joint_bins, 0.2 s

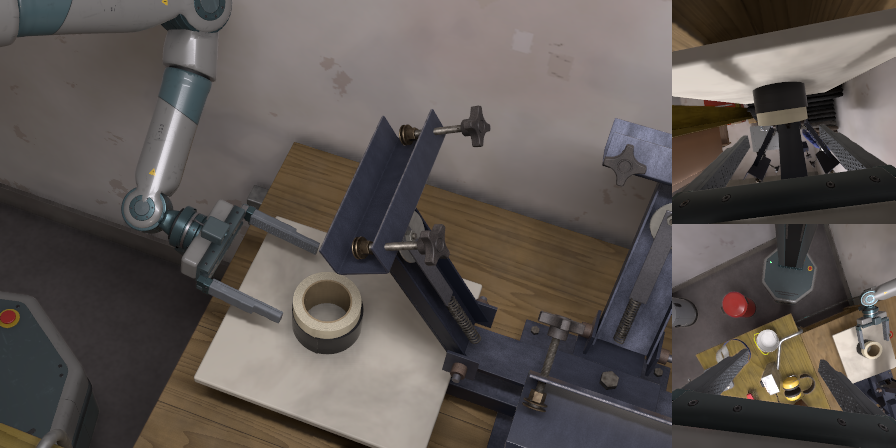R joints 123 12 -88 87 -58 100 -101, 522 25 658, 0 0 -100, 0 100 0, 128. L joints 7 71 -61 119 -45 -81 120, 509 544 213, 87 48 -14, -49 87 0, 128. Torso joints 754. Camera 1174 54 1556, -43 37 -82, 61 79 4

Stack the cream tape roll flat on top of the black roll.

128 128 128 128 128 128 128 255 120 133 127 145 124 115 124 254 128
